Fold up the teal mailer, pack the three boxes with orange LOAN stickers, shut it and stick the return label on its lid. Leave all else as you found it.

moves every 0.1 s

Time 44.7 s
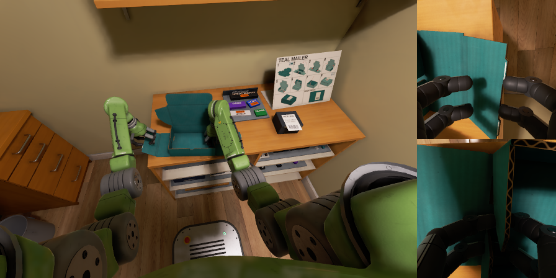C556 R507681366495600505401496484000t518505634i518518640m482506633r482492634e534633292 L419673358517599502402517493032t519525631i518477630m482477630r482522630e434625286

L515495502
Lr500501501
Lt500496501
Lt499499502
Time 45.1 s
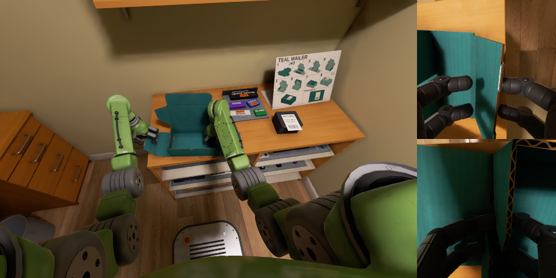C556 R506681366495600505401496484000t518506634i518518640m482506633r482492634e534633292 L423671358517599501402517493024t519517628i518477630m482477630r482522630e434624286

Lt499501502r500501500
Lt499503502
Lt500503501
L501501501t500503501
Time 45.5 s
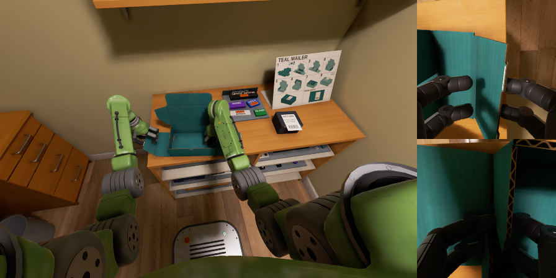C556 R506681366495600505401496484000t518506634i518518640m482506633r482492634e534633291 L423671358517598501402518493027t518519630i518477630m482477630r482523631e434624285

Lt500503500
hold
Lt500502500
hold
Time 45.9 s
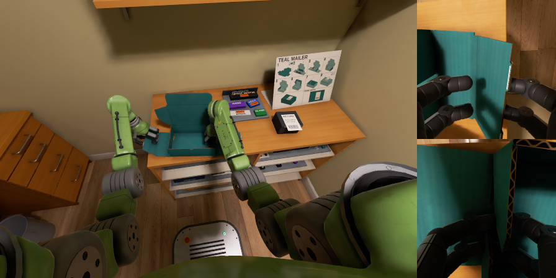C556 R506681366495600505401496484000t518506634i518518640m482506633r482492634e534633291 L423671358518598501402518493030t518523631i518477630m482477630r482523631e434624286

hold
L496496500
L490492500t501499499
L485496500
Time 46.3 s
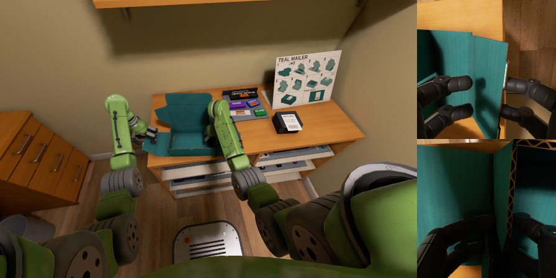C556 R506681366495600505401496484000t518506634i518518640m482506633r482492634e534633291 L421670358518598501402518493031t518524631i518477630m482477630r482523631e433623286

L481507499
L482517499
L486520499
L493520500
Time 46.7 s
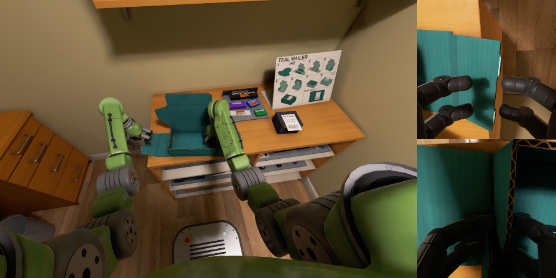C556 R506681366495600505401496484000t518506634i518518640m482506633r482492634e534633291 L414675358518598501402518493030t519523630i518477630m482477630r482523631e430624286

L498521500
L502519501
L505516501
L507510500
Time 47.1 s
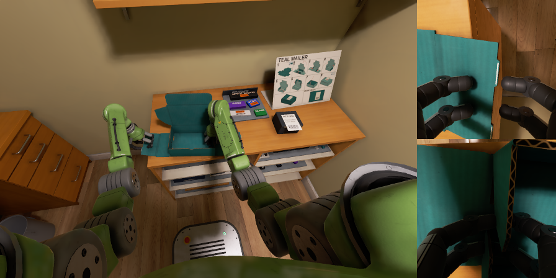C556 R506681366495600505401496484000t518506634i518518640m482506633r482492634e534633291 L414683358518598501402518493030t519523630i518477630m482477630r482523631e430627286

L507505500
L511501501
L518499501
L524495501t499496499m500499501
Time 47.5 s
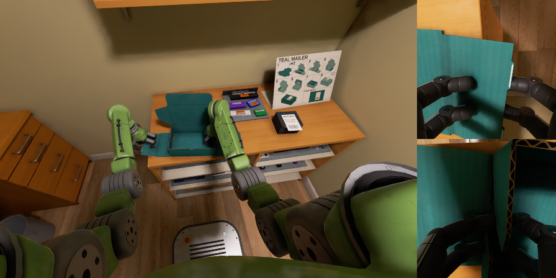C556 R507681366495600505401496484000t518506634i518518640m482506633r482492634e534633292 L419684358518598501402518493031t519524631i518478630m482478630r482524631e433628285

L524490502t499497500i500499501m500499502
L522484502500500499500t500499500m500499501
L520479501
L519477501500500499500
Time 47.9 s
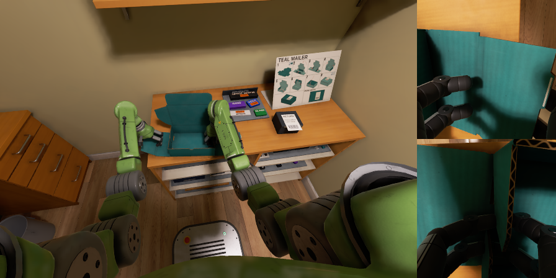C556 R506681366495600505401496484000t518506634i518518640m482506633r482492634e534633291 L428677359518598502402518493031t518523631i518477631m482477631r482523631e437627284

L518476502500500498500
L518477502
L520478502499500498500
L521479502499500498500r500499500
